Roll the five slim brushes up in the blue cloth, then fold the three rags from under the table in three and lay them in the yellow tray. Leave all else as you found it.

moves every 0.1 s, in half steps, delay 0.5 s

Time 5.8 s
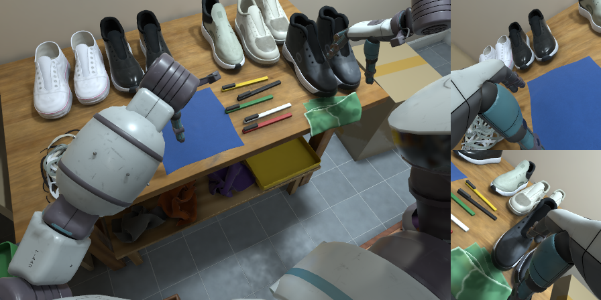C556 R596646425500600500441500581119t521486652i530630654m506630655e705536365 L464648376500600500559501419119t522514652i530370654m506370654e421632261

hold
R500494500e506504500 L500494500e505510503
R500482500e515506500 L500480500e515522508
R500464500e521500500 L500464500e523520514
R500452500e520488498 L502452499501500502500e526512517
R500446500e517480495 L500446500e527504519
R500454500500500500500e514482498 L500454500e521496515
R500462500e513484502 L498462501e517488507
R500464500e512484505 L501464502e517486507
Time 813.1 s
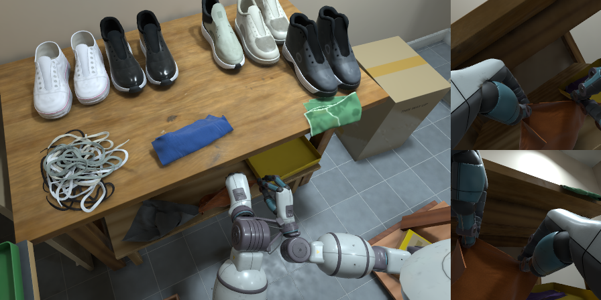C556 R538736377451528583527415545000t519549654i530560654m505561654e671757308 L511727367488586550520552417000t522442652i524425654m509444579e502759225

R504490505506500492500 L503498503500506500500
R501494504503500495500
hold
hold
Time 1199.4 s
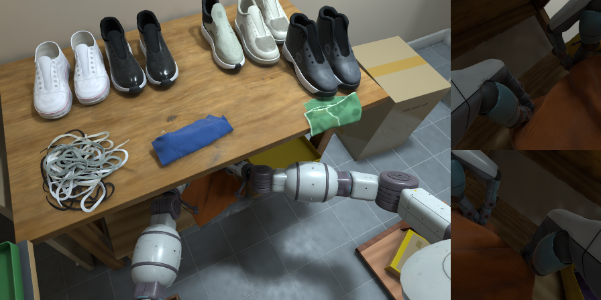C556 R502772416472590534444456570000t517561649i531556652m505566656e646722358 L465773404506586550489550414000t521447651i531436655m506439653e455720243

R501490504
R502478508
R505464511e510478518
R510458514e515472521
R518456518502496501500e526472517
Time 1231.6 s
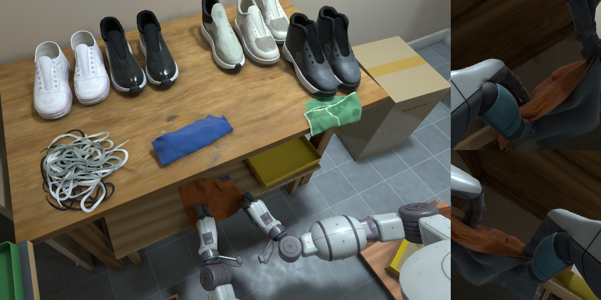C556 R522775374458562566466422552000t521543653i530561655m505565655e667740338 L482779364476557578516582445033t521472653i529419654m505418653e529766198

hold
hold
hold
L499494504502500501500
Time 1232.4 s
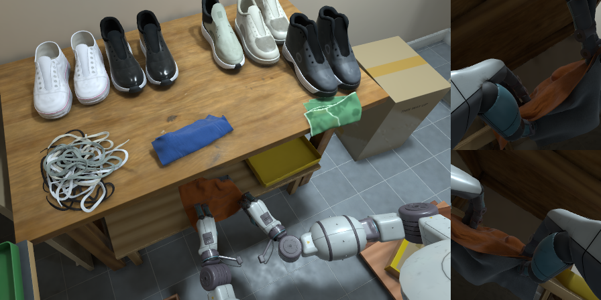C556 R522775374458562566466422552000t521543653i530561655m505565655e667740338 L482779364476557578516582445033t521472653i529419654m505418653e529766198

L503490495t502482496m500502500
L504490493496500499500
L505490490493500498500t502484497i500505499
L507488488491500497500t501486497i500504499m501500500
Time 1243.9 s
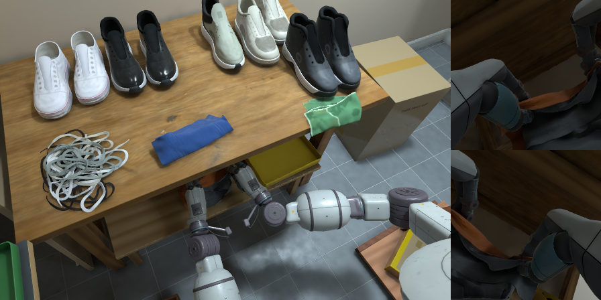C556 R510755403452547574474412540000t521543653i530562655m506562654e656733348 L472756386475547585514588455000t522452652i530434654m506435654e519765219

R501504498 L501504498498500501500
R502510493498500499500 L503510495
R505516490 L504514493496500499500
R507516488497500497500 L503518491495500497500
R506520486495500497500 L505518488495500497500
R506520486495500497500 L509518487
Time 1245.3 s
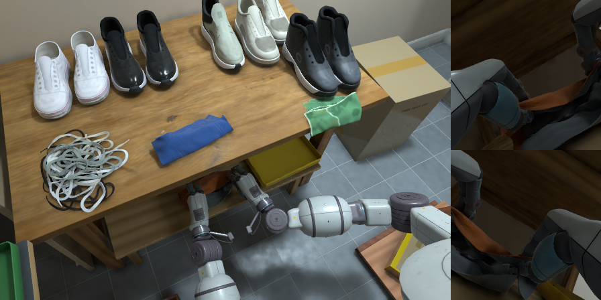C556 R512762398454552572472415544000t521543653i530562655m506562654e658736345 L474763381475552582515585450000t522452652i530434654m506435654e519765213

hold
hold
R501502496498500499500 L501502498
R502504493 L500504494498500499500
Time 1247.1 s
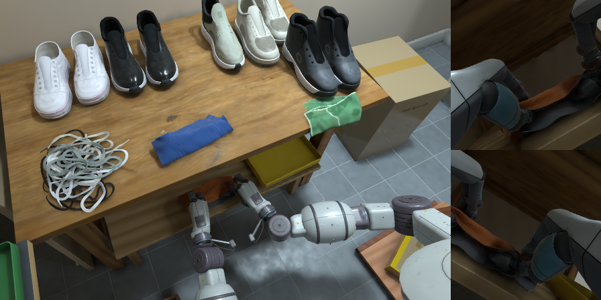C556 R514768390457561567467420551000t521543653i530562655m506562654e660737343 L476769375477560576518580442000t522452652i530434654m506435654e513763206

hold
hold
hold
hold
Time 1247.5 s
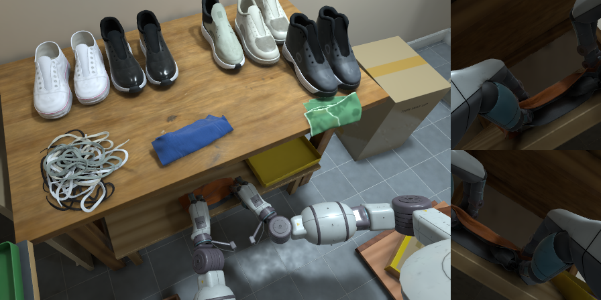C556 R514771388458564564465423554000t521543653i530562655m506562654e660737343 L476771373477564574518577439000t522452652i530434654m506435654e510761204

R502500499497500497500t502517494i499488495m501496498 L501498502496498499500t501486495i499510496m500503498
R504498499493500496500t501505498i500502500m500507501 L501494502491498497500t500498498i499498499m500493500e458484498
R502496499492500494500t500488500i501521502m500524501 L500492500491500497500t499517501i500480501m500480501
R501494502492500494500t500478500i501532501m500528500 L499492498491500498500t499528501i500474500m500475501
R499492502494500495500t500477501i500530500 L500492500493500498500t500527501i500475500
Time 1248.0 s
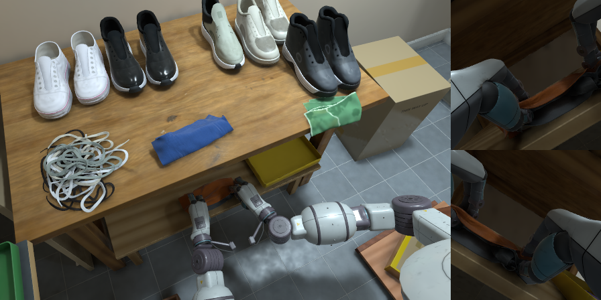C556 R514771388458564564465424554000t521543653i530562655m506562654e660737343 L476771373478564573518577438000t522452652i530434654m506435654e508761204

R501494502495500497500t500480500i500519498m500514500 L500492500493500498500t500518500m500486500
R501500498493500496500t500484500 L501498496491502497500t500514500
R504502493492500494500t500484500 L502500493491502497500t500512500
R503500491492498494500t500485501 L503500491491502497500t500512501
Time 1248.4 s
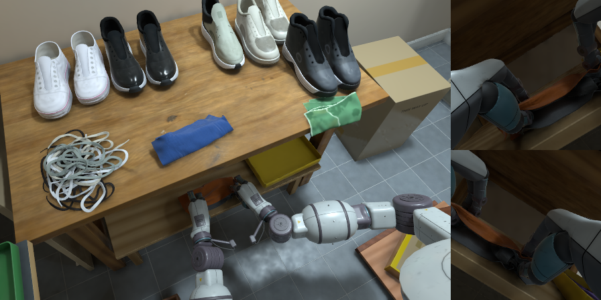C556 R515770388461569561462428558024t521536653i530578656m506582655e661736344 L476770373479569569520572434026t521464653i530417655m505418654e500758204

R503502491492498494500t500486501e503490510 L505500488491502497500t499510501
R503502491494498495500e503490510 L503500489491502498500t499510501
R505502488494498495500t499489500 L503502489491502498500
R505504490494500495500 L505502488493502498500
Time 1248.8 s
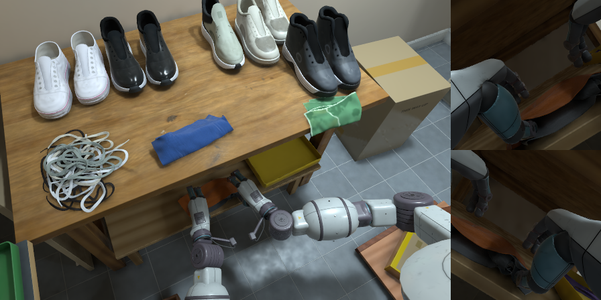C556 R515768388462572558461431561051t522524652i530596655m506595655e661735345 L476768372480573566521569430052t522477652i530404654m505405654e495755204

R503502491495500497500 L505500488495502497500t500505500
R503502489495498497500t500494501 L505500488496502499500
R500502487498496499500 L504500486498504499500t500502500
R500502485498494499500t500498501 L506500484498506499500t500501500
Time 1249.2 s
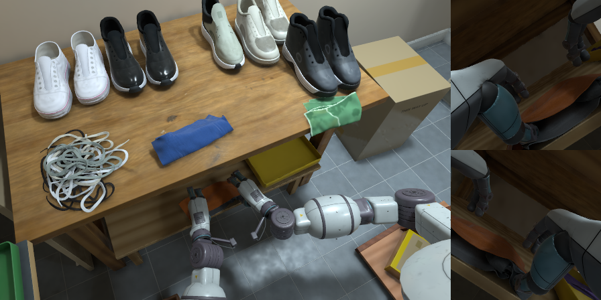C556 R516767385464577554458436564059t522517653i530596654m506596655e662732348 L477767370482577561521563426058t521483653i530404654m505404654e486750202

R500502485498494499500t500499500 L506498484t500499500
R500500485499496498500t501500500 L506498486500504500500
R498498486499496498500t500501500 L504498486500504500500t500496500
Rt500504500 Lt500496500
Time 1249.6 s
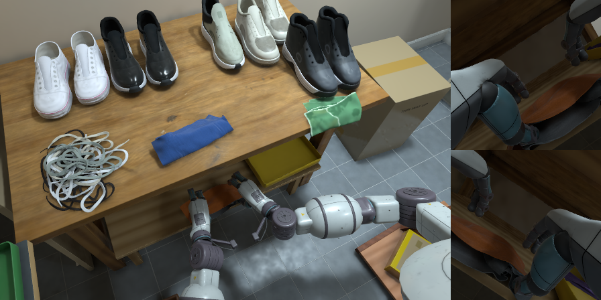C556 R517767383465579551456438565062t521514653i530596654m506596655e662732348 L478767367484579559521561424061t521485653i530404654m505404654e483748201

Rt500505500
Lt500498500
R500500500t500503500 L500500500
hold
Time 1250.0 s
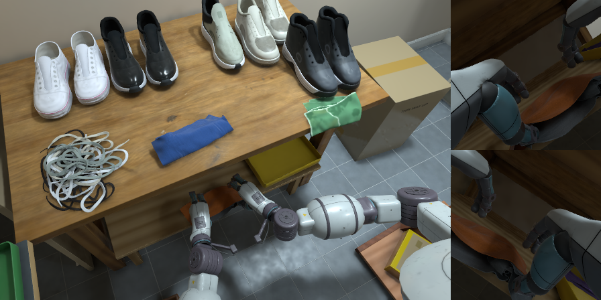C556 R516766380464580549453440564062t521514653i530596654m506596655e664731348 L479766363486580559518560422060t521484653i530404654m505404654e480745197

R501498498t500499500i500502500m500503500 L501498498500502500500t500502500i500498500m500497500
R503492491498498501500t500495500i500506500m500506500 L505492488t500505500i500494500m500494500
R506488479498496501500t500491500i500509500m500509500e510492505 L508486477500504500500t500509500i500491500m500491500
R508492464502494501500t500491500i500509500m500509500e512498498 L514492464500506500500t500509500i500491500m500491500
R508502456505496503500e513510488 L519504459504504501500
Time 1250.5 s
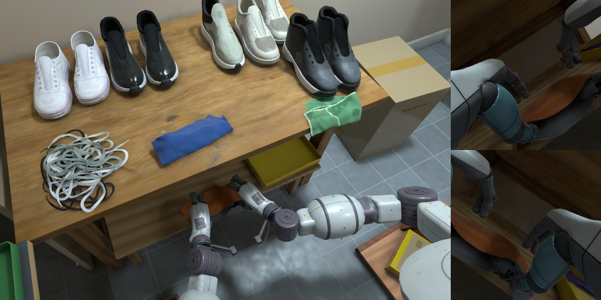C556 R516766380464580548452440564057t521519653i530596654m506596655e664731348 L479766363486580559518560422057t521481653i530404654m505404654e479744196

R506514465506498507500 L516514468509502502500
R501520477509498508500 L509520483513502502500
R500522485511500507500t500499500 L503522491513500502500
R498522488511500509500 L503524491513500502500
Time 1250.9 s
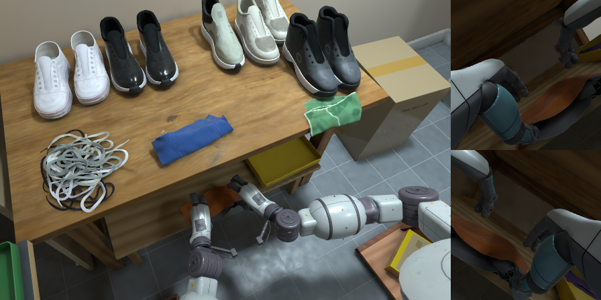C556 R517765376463580547451440563070t521513654i530604654m506603655e665731348 L481764360487580559516560422070t521487653i530396654m505396654e477742192

R496526495514500511500 L501528496516500504500
R494536500514500512500e495522476 L499536502520500504500
R490538509514500511500e490518482 L495540512518498503500
R490536516511500509500e488514487 L493536519513498502500
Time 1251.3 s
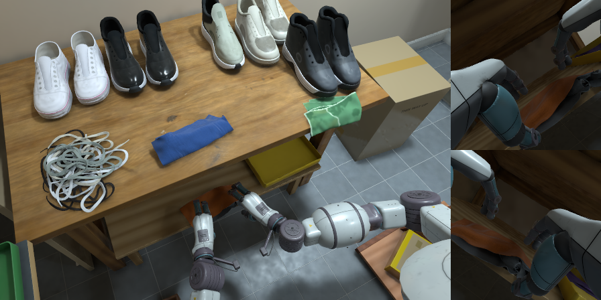C556 R518767370459576550452435560078t521509654i530607654m506608655e667734345 L483766354488576564514565425078t521491653i530393654m505392654e484744186

R494530514 L494528514
R498524507 L498524507
R499520502 L499520502
R499522502 L499520502
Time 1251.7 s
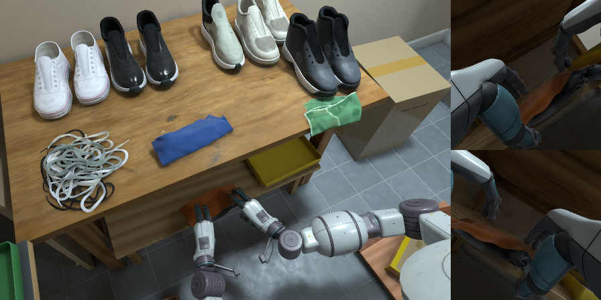C556 R517772369454568557457427553079t521508654i530608654m506608655e667739340 L483772354487568572512573433078t521491653i530393654m505392654e499752183

R499520502 L499518502500500500500
R501518502 L499512502
R502516501i499496501m500497500 L498510501
R502516499 L498510501
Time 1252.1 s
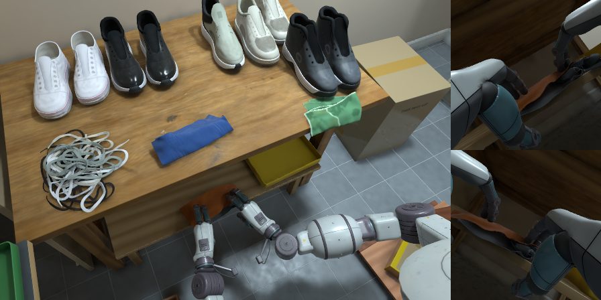C556 R515778372452563560461422549079t521508654i530608654m506608655e665741338 L482778357485563576512577438078t521491653i530393654m505392654e509758187

Ri499494501m500495500 L500508500
R501514502i500493501m500494500
Ri500492500
Ri500491500m500493500 Li500501501m501501500
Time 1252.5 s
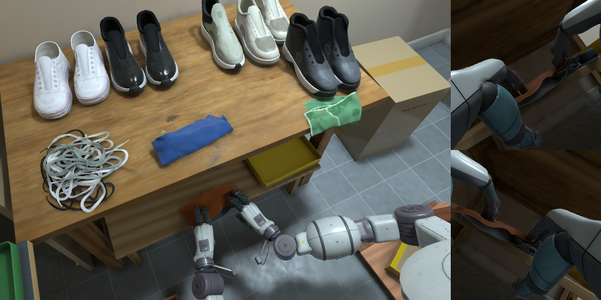C556 R515781372451563561461422549082t521508654i530611654m506611654e664742336 L482782357485563576512578438078t521491653i530392654m505392654e511759188

Ri500491500m500492500
Ri500491500m500492500
Ri500490500m500492500
Rm500492500 L499504502m500501500
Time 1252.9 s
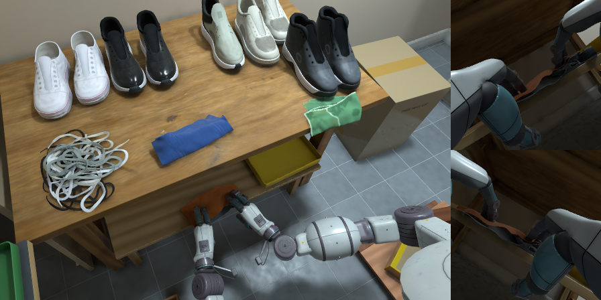C556 R515782372451562561461421548083t521508653i530612655m506611654e664742336 L482783357485563576512578438079t521491653i530392654m505392654e512759188

Rm500491500
Ri500490501
Li500501499
hold
Ri499490500 Lm499501500
Rm500491500
hold
Rm500491499
hold
Lm500502500
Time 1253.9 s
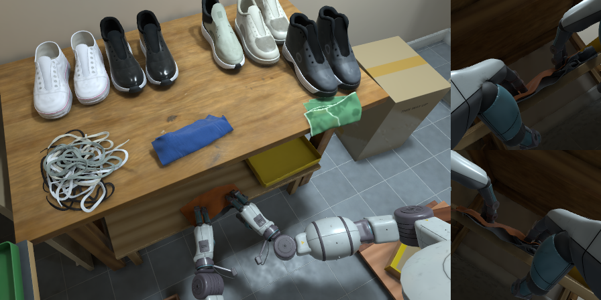C556 R514781373451561562462421548079t521508654i530608655m506607654e664742336 L482783357485563576512578438079t521492653i530392654m505392654e512759188

hold
Li500501501
R504516499 L500504500
R505514494 L503504495
R508512491e505496503 L505506490m501501500
R509510489m501493500 L507506488
R509510487 L506504486
R509512487i500491499 L506504486
R509512487m500494499 L507504488
R507512488 L507504488i500502499
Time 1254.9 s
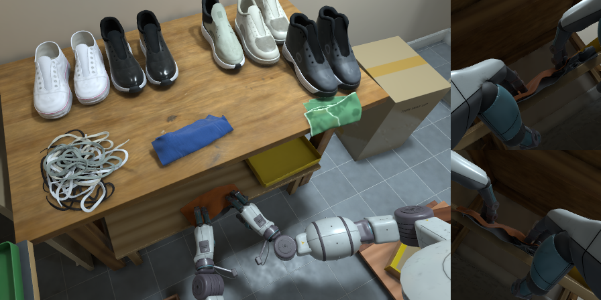C556 R515781372451562561461421548079t521508654i529607655m506607654e664742336 L482783356485563576512578438079t521492653i530392655m506392655e512759187

R507510488i501494500m500495499 L507504488m500503499
R507508488i501495500 L506504486
R507508488i500496501m500496500 L507504488m499503500
Ri500497501m500497500 L504504493
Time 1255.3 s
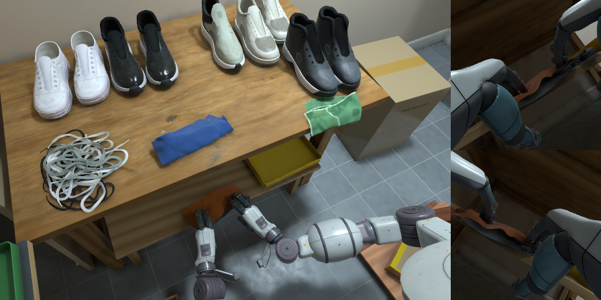C556 R516781369451562561461422548077t521508654i529605654m506606655e665742335 L484783353485563576512578438080t521492653i530392655m506391655e514759184

Ri500498501 Li499502500
Ri500498500m500497500
Ri500498500m500498500 Li500502501
Ri500499500
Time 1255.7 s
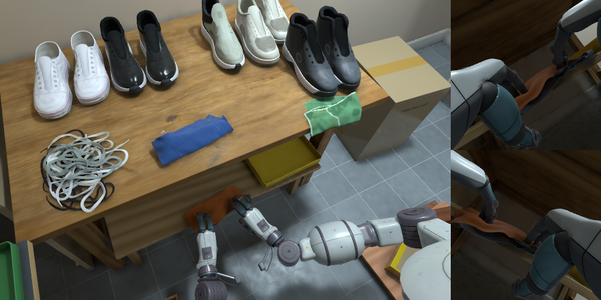C556 R517781367451562561461422549076t521508654i530604654m506605654e666743335 L485783351485563576512578438079t521492653i530392654m506392654e515758182

Lm500504500
Ri499499500 L499504498
Rm500498499
Ri500499499
Ri500500499 Lm501504500
R501494502
R499476504e502490514
R495468512e499486519
R489470520i500500501m499500501e495488518 L500504500
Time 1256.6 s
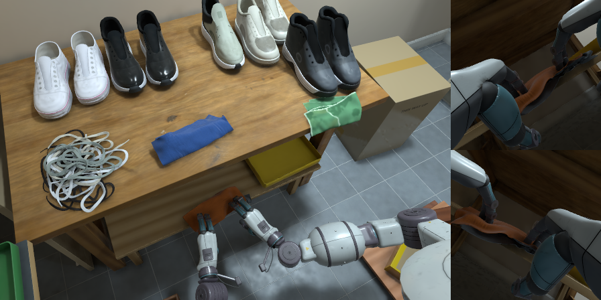C556 R518782366451563561461422549078t521508654i530606655m506607654e667743334 L485783350485563576512578438079t521492653i530393655m505392655e516758181

R488488522i500501501m500502501e491492511 Li500501499m500504499
R489506520
R494520514
R496522507m500501500
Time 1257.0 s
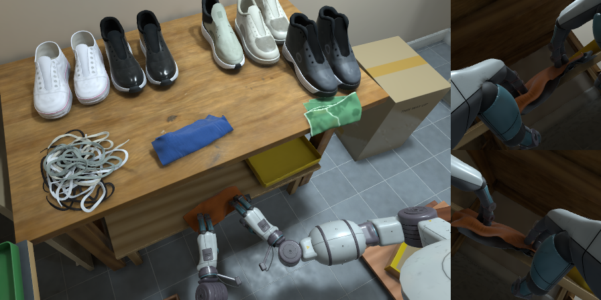C556 R517778367452563560461422549077t521508654i530606654m506605654e667742336 L485783350485563576512578438079t521492653i530393655m506392655e516758181

R499522502
R500522500 Li500501501
R501520498
R504514493 Lm499503500
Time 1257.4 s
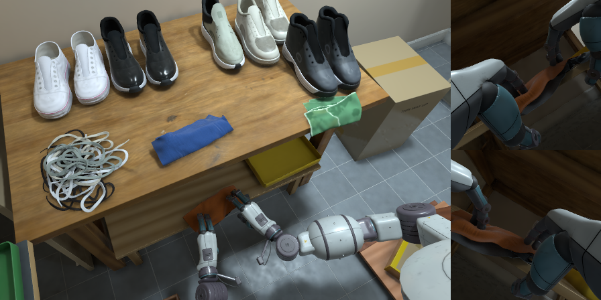C556 R516777371452563560460423550079t521508654i530607655m506607655e665741338 L485783350485563576512578438079t521492653i530393654m506392654e516758181

R505508490i500496500
R505508490i500494500m500497500e505498503 Li501501500
R505506490
R505506490i500494500m500496500
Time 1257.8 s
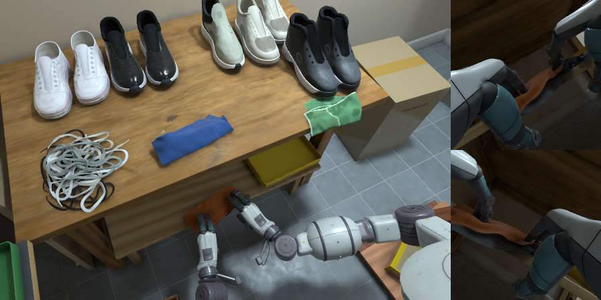C556 R515781372451563561461422549081t521508654i530611655m506609655e664742336 L485783350485563576512578438079t521492653i530392655m506392654e516758181

R507506489i500493500 Lm500503501
R507506489m500496500
R505504490m500496499
R505504488i500494500
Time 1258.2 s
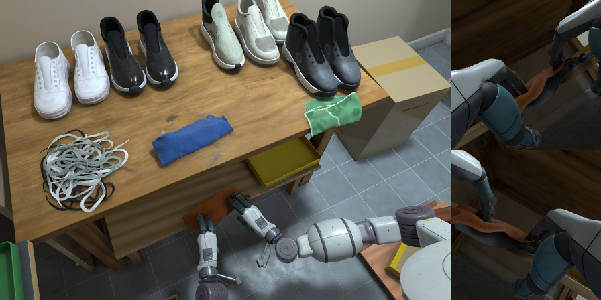C556 R516782370451563561461422549082t521508654i530611654m506610655e665742336 L485783350485563576512578438079t521492653i530393655m505392654e516758181

Li499500500
R503504495 Lm501503500
hold
Ri501498501
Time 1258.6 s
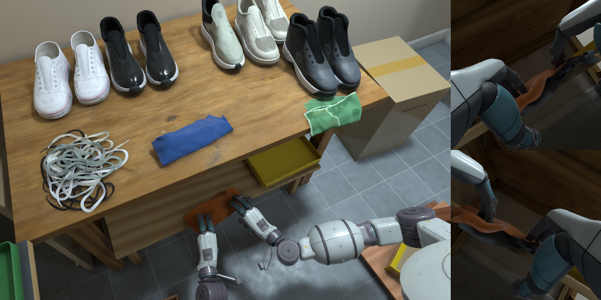C556 R517782367451563561461422549079t521508654i530608654m506608655e666743335 L485783350485563577512578438079t521492653i530393655m505392655e516758181

Lm500503499
Rm500499501
Ri500498500
hold
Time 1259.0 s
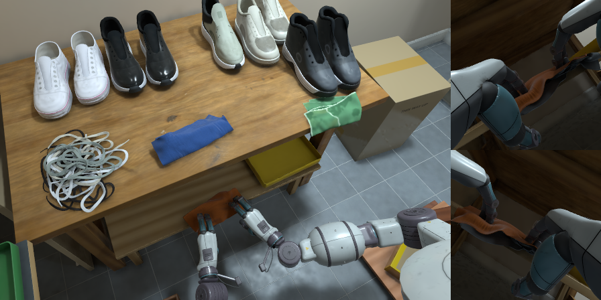C556 R518782366451563561461422549078t521508654i530606654m506607654e666743334 L485783350485563577512578438079t521492653i530392655m506392655e516758181

Ri499499500
hold
R501504502500500500500t500501500i500497500m500497500 L500504500500500500500t500497500i500502500m500501500
R499504502501500502500t500504500i500496500m500495500 L499502502502500501500t500494500i500504500
R497502503502500501500 L497502505507500502500i500505500m499500500
R497502503503500503500t500504500i500496500m500495500 L498502507509500502500t500495500i500505500m500500501
R497502505503500503500t500503500i500496500m500495500 L500502506511500501500t500496500i500505500
R497502505505500503500t500504500i500496500m500494500 L500502506511500503500t500496500i500505500
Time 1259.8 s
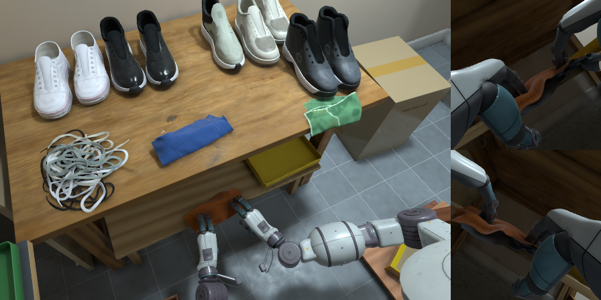C556 R518782366451563561461422549078t521508654i530606655m506607655e667743334 L485783350485563577512578439079t521491653i530392655m506392654e516758181

R497500503505500503500i500495500 L500502506511500503500t500496500i500505500m500500499
R497502503505500503500t500504500i500495500m500494500 L498502507511500503500t500497500i500505500m500500499
R497502505506500505500t500503500i500495500m500494500 L498500507513500502500t500497500i500505500
R497502505506500505500t500504500i500495500m500494500 L498502507515500502500t500497500i500505500
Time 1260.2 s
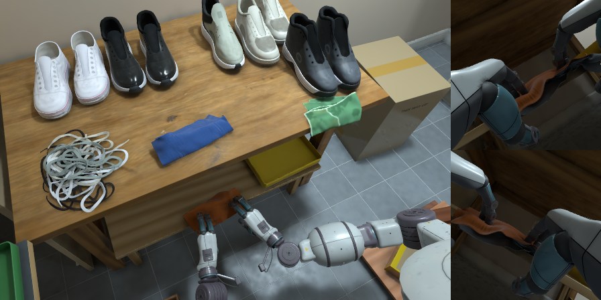C556 R517781367450560562463420547071t521512654i530604655m506604655e666743334 L485783351485558580511581443071t521485653i530396655m506392655e520760183

R497500503504500505500t500504500i500495500m500494500e493498504 L498500507513500502500t500497500i500505500e542512527
R497500503t500504500i500495500m500494500 L499498504t500497500i500505500
R497498505500500500500t500504500i500494500m500493499 L501496504i500505500
R499498502t500504500i500494500m500493499 L499494502t500497500i500505500
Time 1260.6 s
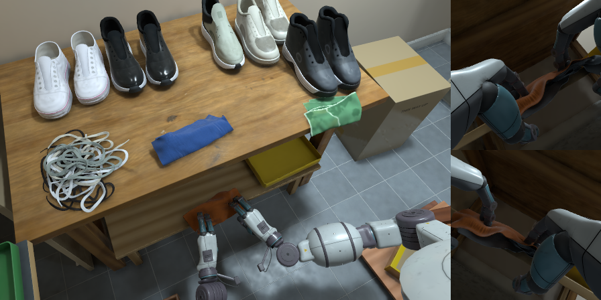C556 R517781368449556565465417544062t521516654i530599655m506599655e665744333 L485783352484551585509586450064t522481653i530401655m506392654e527763186

R499498502t500504500i500494500 L499494502498500499500i500506500
R499498502498500499500t500505500i500494500m500494500 L499494502t499497500i500506500
R499496502t500505500i500493500m500494500 L499494502498500501500i500506500
R499496504t500505500i500493500m500494500 L499494504498500501500t500497500i500506500
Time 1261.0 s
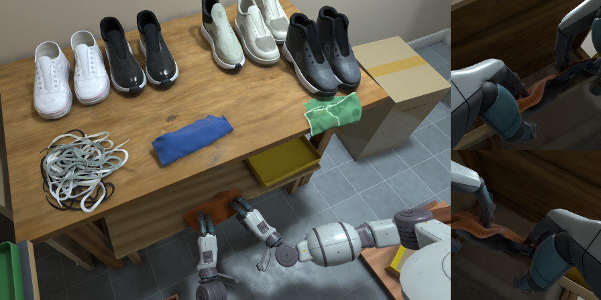C556 R516780368447553566467415541053t522521654i530594655m505593655e664744334 L485782354484544588508590457058t522478653i529406655m506392654e535765191

R499498504499500498500t500505499i500492499m500493499 L499494502496500499500t500497500i500507499
R499498502t500505499i500492499m500493499 L501494502t500497500i500507499
R499498502497500497500t500505500i500492499m500493499 L501496502496500499500t500497500i500506500
R499498502m501494499 L501496502496500499500t500497500i500505500
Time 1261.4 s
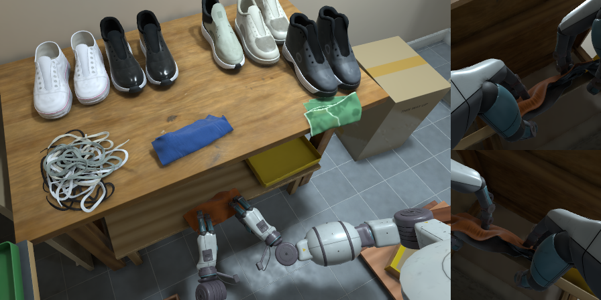C556 R515779369447553566467415542042t522526654i530589655m505588655e664744334 L484781354484545588508589456053t521475653i529412655m506392654e533764190

R499498502497500497500t499503500i500499499m501494499 L499494502496500499500t500497500i500506500
R499498502497500497500t499504500m500494500 L499494502493500498500t500497500i500507499
R499496502495500497500t500505500m500494500 L499494502491500498500t500497500i500507499
R499496502495500497500t500504500i500501500m500494499 L501494502491500498500t500497500i500507499
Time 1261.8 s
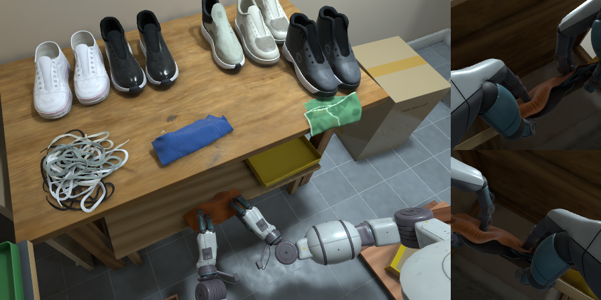C556 R515778369448554565466416542029t522532653i530582655m505582655e664743335 L484779355484548586509588453046t521472653i529419655m506392654e530764190

R499496502497500497500t500504500m500493499 L501494502491500498500t500497500i500506500
R499496502496500495500t500504500m500493499 L499494502489500499500t500497500i500506500
R499496502494500495500t500504500i500501500m500493499 L499494502489500497500t500497500i500507499
R499496502492500494500t500505500m500498499 L499492502486500496500t500497500i500508499
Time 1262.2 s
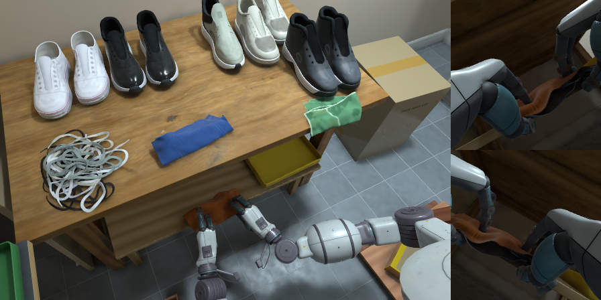C556 R515777370448557564465418544022t521537653i530581654m506578656e664743335 L484778355484552584510586449040t522468653i530424655m506392654e525762188

R498496501493500496500t500505500 L501494502485500498500t499497500i500508499
Rt500505500i500501501 L501496502491500498500t499496500i500503499
Rt500505500i500501500 Lt500496500i500501499
Rt500505499 L500502500t500495500
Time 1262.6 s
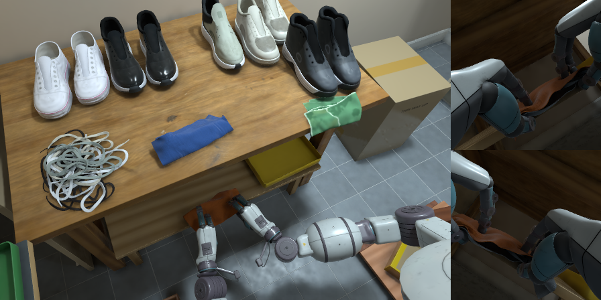C556 R514776370450559563463420546016t522541653i530581654m505574656e664742336 L484776355484557581510582444035t522466653i530429655m506392654e519761187

Rt499506499 Lt500495499
R500500500499500498500 Lt500495499
Ri500501500 Lt500495499
Rt500505500
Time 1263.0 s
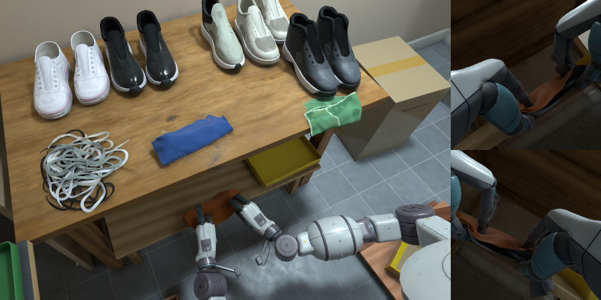C556 R514775370451563561461422549013t522545654i530583655m505574655e665741337 L484776356485563576512578438031t521463654i530431656m506392654e509757185

L500502500t500497500
Rt500506500 Lt500497500
Rt500505498i500499500m501496498
Rt501511496i500494499m501494498 Lt500496500
